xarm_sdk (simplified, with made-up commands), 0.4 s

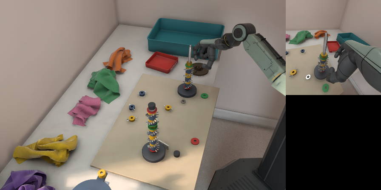R 156 -456 176, 37 -6 -93, -11 -99 2, 27, tips 22 24 129, 22 88 131, 8 52 88, -13 48 77. Camera 879 333 960, -34 -65 -68, -86 50 -5
arm.set_servo_cartesian([156.0, -456.2, 175.8, 178.8, -22.2, -5.6])
arm.set_gripper_position(199)
arm.move_thumb(21.6, 24.1, 129.2)
arm.move_index(22.0, 87.9, 130.5)
arm.move_middle(8.3, 52.2, 87.6)
arm.move_ring(-13.3, 48.4, 77.5)

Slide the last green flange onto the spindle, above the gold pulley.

arm.set_servo_cartesian([153.6, -410.1, 98.6, 179.3, -22.0, -11.4])
arm.set_gripper_position(193)
arm.move_thumb(22.1, 24.2, 128.9)
arm.move_index(21.9, 87.7, 130.3)
arm.move_middle(8.3, 52.6, 88.9)
arm.move_ring(-13.3, 48.2, 79.7)
